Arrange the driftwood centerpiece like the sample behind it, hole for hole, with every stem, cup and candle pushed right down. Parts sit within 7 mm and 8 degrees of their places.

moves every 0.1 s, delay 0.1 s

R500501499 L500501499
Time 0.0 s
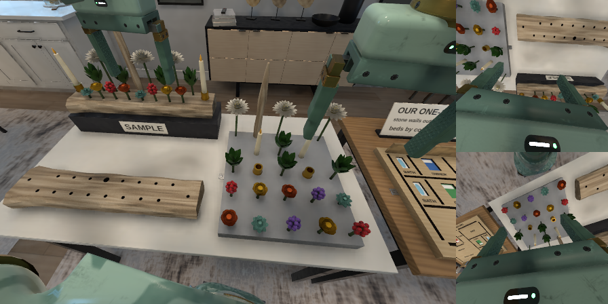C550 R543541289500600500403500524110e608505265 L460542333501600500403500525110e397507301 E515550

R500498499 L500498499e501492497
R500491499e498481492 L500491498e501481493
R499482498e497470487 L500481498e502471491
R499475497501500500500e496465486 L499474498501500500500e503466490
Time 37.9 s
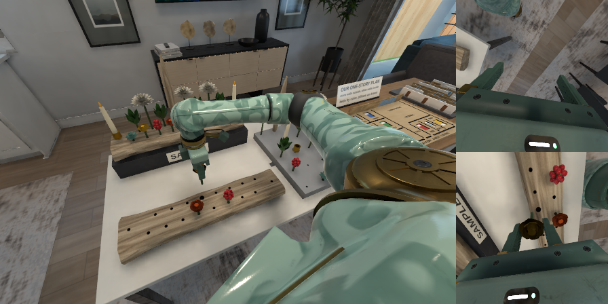C544 R474616341502600501540500408043e542559347 L376577208500600500428500431110e395539140 E457544

R460506460
R463505457499500501500
R466506456
R470506456
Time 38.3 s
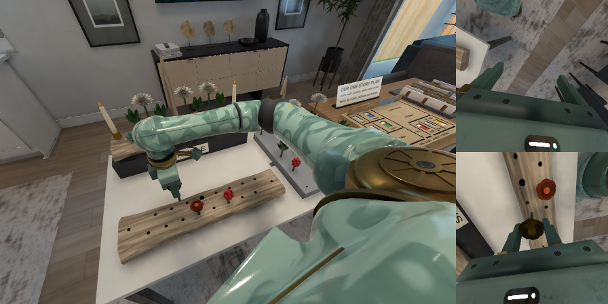C544 R458618324501600501540500408043e523562343 L376577208500600500428500431110e395539140 E457544

R478508465
R488512479
R496512491
hold
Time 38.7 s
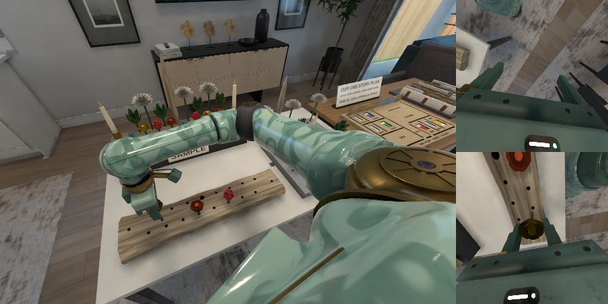C544 R449622312501600501540501408043e515564340 L376577208500600500428500431110e395539140 E457544

R500503500
hold
hold
R504506501
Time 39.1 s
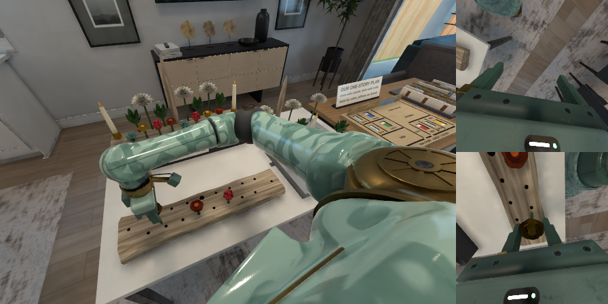C544 R449623312501600501540500408043e515564339 L376577208500600500428500431110e395539140 E457544

R507511503
R506515502
R503515501
R501517500
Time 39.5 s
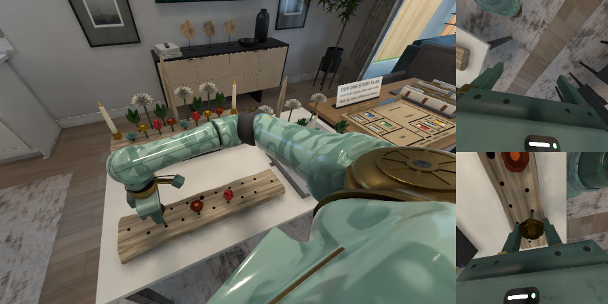C544 R451627312501600501540500408043e517567339 L376577208500600500428500431110e395539140 E457544

R500518500
R500519499
R500517500
R500515500
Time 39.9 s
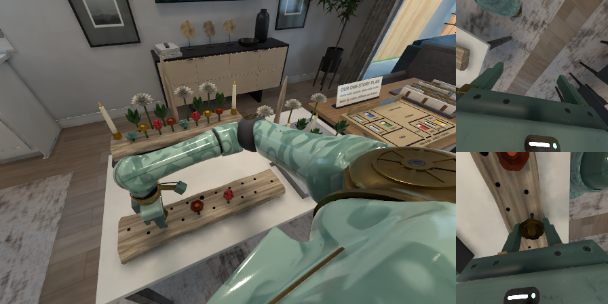C544 R451634312501600501540500408043e517572337 L376577208500600500428500431110e395539140 E457544

R500511500
R500507500
hold
hold
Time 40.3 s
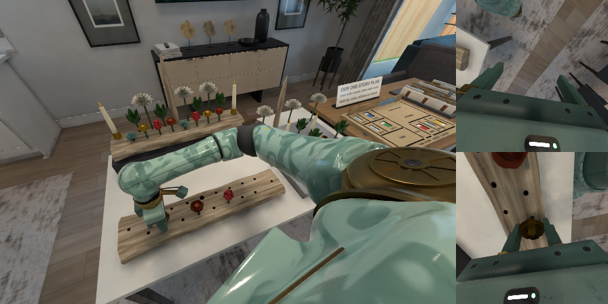C544 R451638312501600501540500408043e517573337 L376577208500600501428500431110e395539140 E457544

R501501500500500500513
hold
hold
R500501500
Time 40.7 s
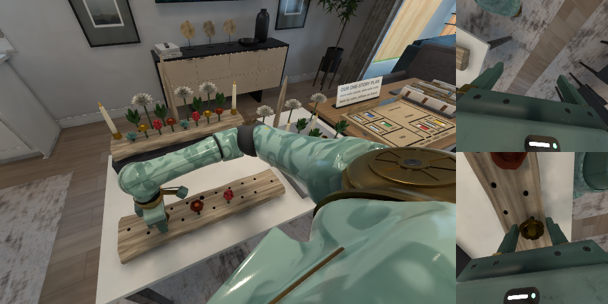C544 R451638312501600501540500408056e518573337 L376577208500600500428500431110e395539140 E457544

R500500500
R500494500
R500485500
R502472501
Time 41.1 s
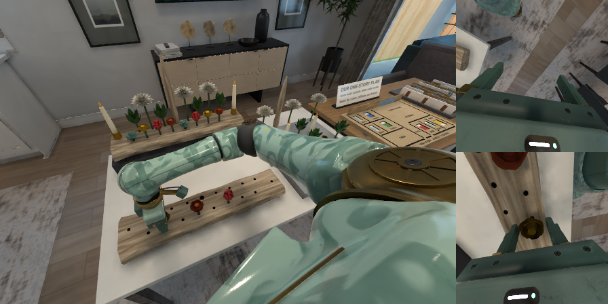C544 R451636312501600501540500408056e517571338 L376577208500600500428500431110e395539140 E457544

R506462502
R522467507
R539479513
R550492517e549492515
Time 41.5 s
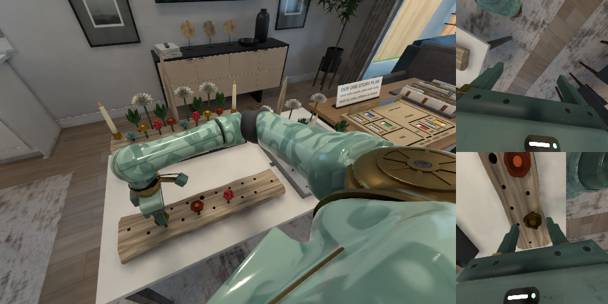C544 R460622315500600501540501408056e525563344 L376577208500600501428500431110e395539140 E457544

R554500518
R556505518
R556506518
R555506518
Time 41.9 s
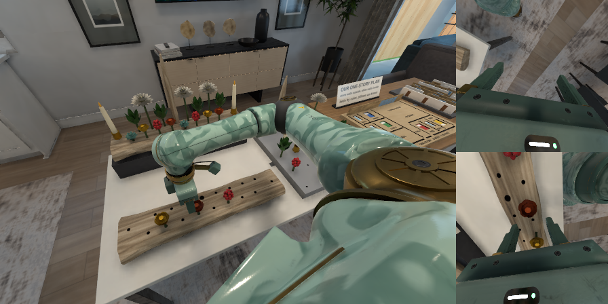C544 R482622322500600501540500408056e549562346 L376577208500600501428500431110e395539140 E457544

R555505518500499499510
R555505519
R554505518
R554505518
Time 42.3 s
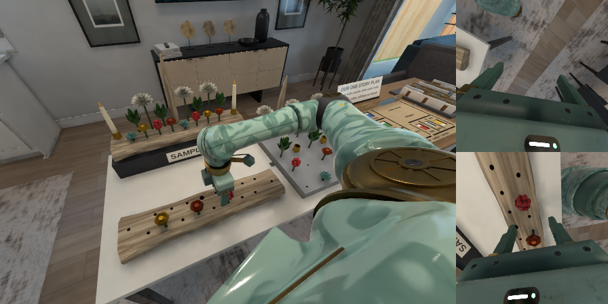C544 R502623329501600500541500409066e574557342 L376577208500600501428500431110e395539140 E457544

R554504518
R555505519
R554505518
R554505518
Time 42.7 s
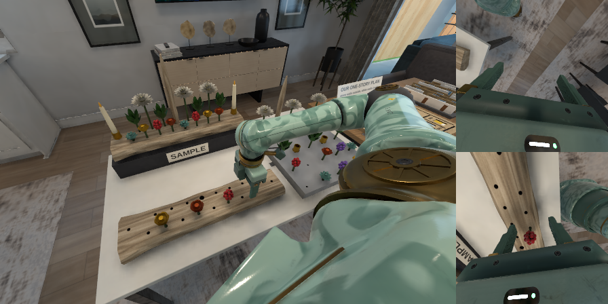C544 R524624336501600500541500409066e594547332 L376577208500600501428500431110e395539140 E457544

R554504518
R554505518
R554505518
R554505518e521479472
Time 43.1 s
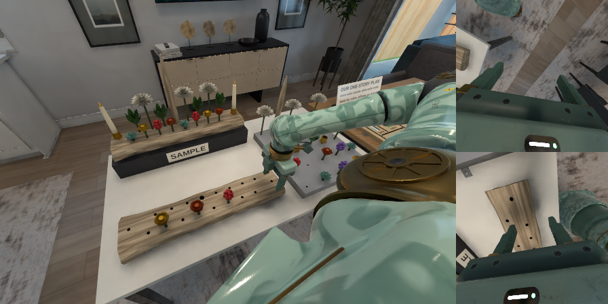C544 R546626343501600499541499409066e605535320 L376577208500600501428500431110e395539140 E457544

R554504519
R554504519
R555505518
R554505518501500500500
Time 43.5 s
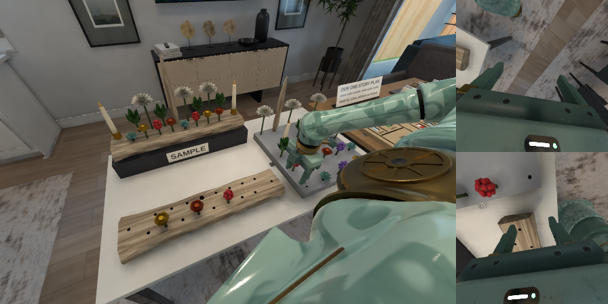C544 R569627351501600499540498409066e611530312 L376577208500600501428500431110e395539140 E457544

R554505518e508496485
R554504518e506500489
R552506518e504502493
R549512517e501506500
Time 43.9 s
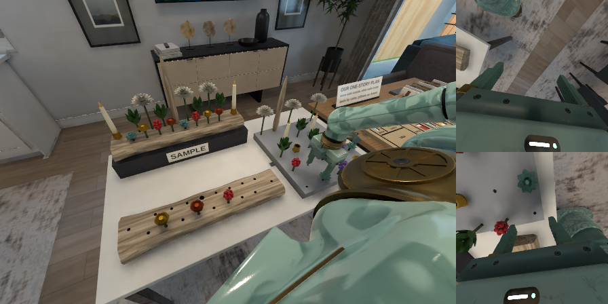C544 R591629358501600499540499408066e613529308 L376577208500600501428500431110e395539140 E457544

R541518514e499510505
R525520509
R510518504
R502512500
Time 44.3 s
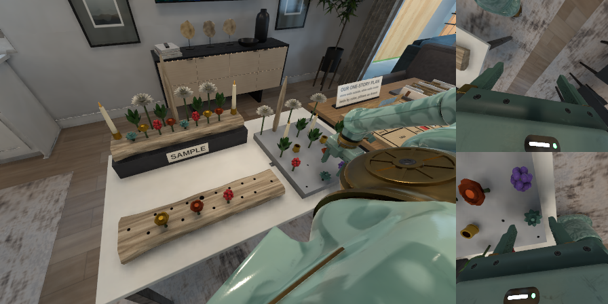C544 R606636362501600499541499409066e612534311 L376577208500600501428500431110e395539140 E457544

hold
hold
hold
R497512499
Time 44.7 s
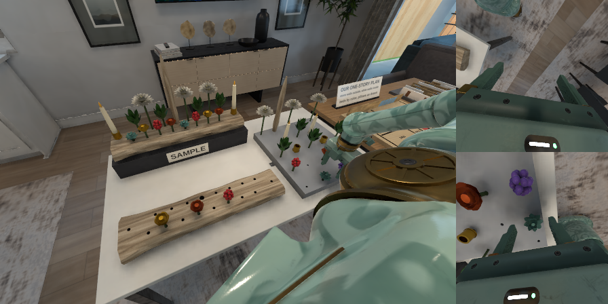C544 R606637362501600499541499409066e612534311 L376577208500600501428500431110e395539140 E457544

R495523497
R495527497
R497523498
R499517499
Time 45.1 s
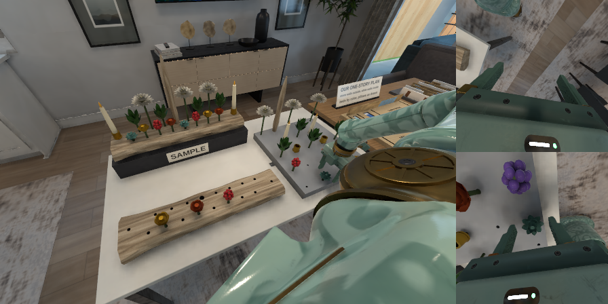C544 R604646361501600499541498409066e609537316 L376577208500600500428500431110e395539140 E457544

R500510500
R500505500
hold
hold
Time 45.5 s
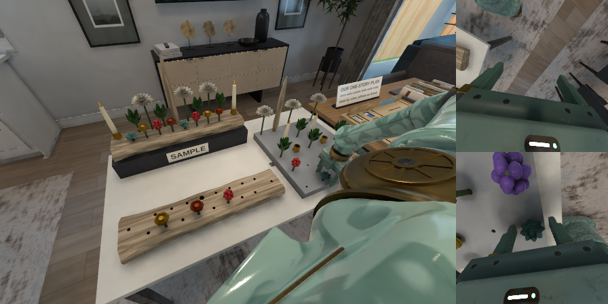C544 R604649361501600499541498409066e608539317 L376577208500600500428500431110e395539140 E457544

R500501500500500500477
hold
hold
hold
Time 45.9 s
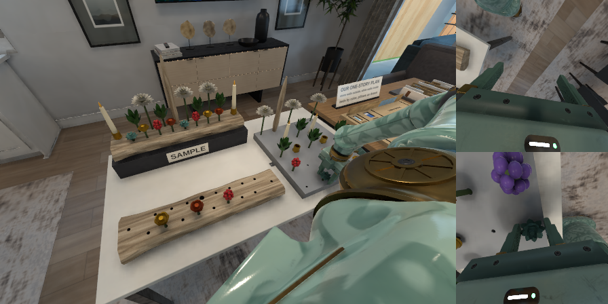C544 R604648361501600499541498409047e608539317 L376577208500600500428500431110e395539140 E457544

R501500500
R501494500
R500487500
R500479499
R500473500
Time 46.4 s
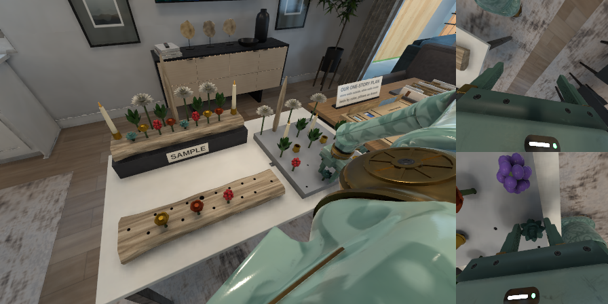C544 R604642361501600499541499409047e610536314 L376577208500600500428500431110e395539140 E457544

R496468499
R489467498
R473473497e505489488
R456481496e501493496
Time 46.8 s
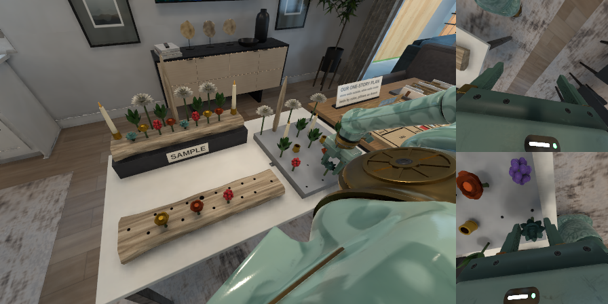C544 R599630361501600499540499409047e613530308 L376577208500600500428500431110e395539140 E457544

R446489495e497498505
R444494494e494502511
R444496493
R445496493
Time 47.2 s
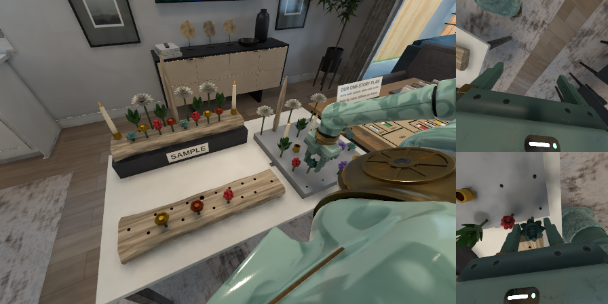C544 R573625359502600500541499409047e611531312 L376577208500600500428500431110e395539140 E457544

R444495494
R444495494
R444495493
R445496493
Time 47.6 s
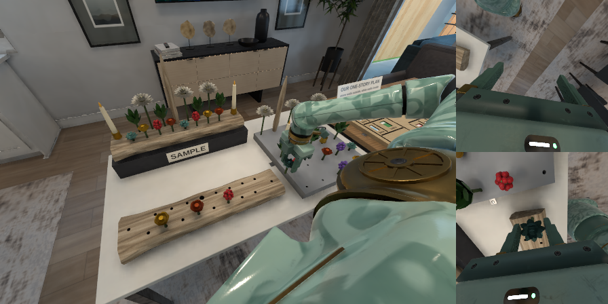C544 R553623357502600500541499409047e605536321 L376577208500600500428500431110e395539140 E457544

R445496493
R445495492
R445495490
R446495488
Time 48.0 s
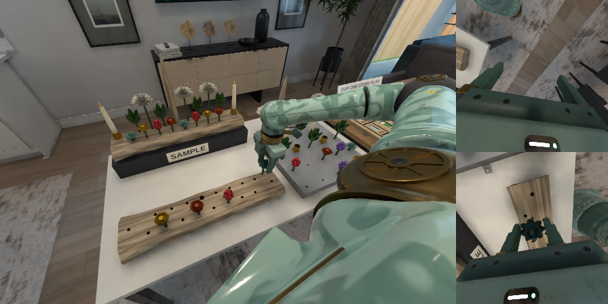C544 R530621354502600500541500409047e594546332 L376577208500600500428500431110e395539140 E457544

R447495485
R447495483e461517522
R448495480e457513521
R449495478
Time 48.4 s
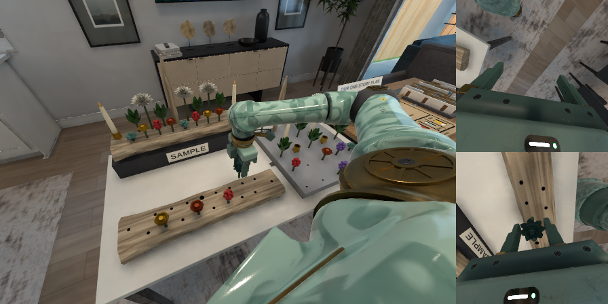C544 R505618346502600501541500409047e578553341 L376576208500600500428500431110e395539140 E457544

R450496475
R451496474
R452495472
R452495471
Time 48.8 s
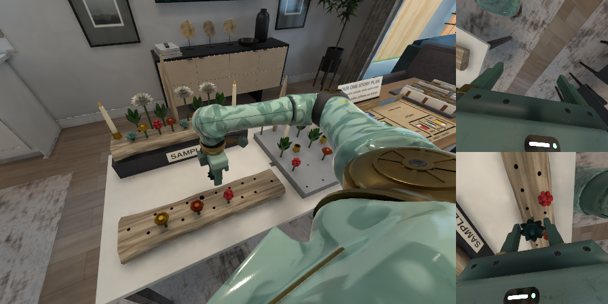C544 R487616337501600501540500409047e557558346 L376576208500600500428500431110e395539140 E457544

R453495470
R453495470
R453495470
R453495470
